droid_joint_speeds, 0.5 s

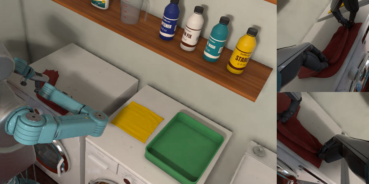R joints 73 23 -86 126 29 -103 93, 416 -38 879, 0 0 -100, 100 0 0, 0, tips 13 43 123, 23 48 124, 4 52 125. L joints 56 51 -65 133 36 -76 51, 427 141 877, 0 0 -100, -91 41 0, 0, tips 15 -38 124, 22 -52 126, 4 -52 125. Torso joints 272. Base. Camera -278 -843 1982, 65 35 -67, 58 -81 14

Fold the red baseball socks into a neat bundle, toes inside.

[-0.01, 0.00, 0.00, 0.06, 0.00, -0.05, 0.03, 0.45, -0.001, -0.045, 0.003, 0.000, 0.041, 0.000, 0.001, 0.031, -0.001, -0.02, 0.04, 0.01, 0.06, 0.00, -0.01, 0.02, 0.45, -0.001, 0.043, 0.003, 0.000, -0.039, -0.003, 0.000, -0.029, -0.001, 0.000, 0.000, 0.000, 0.000]
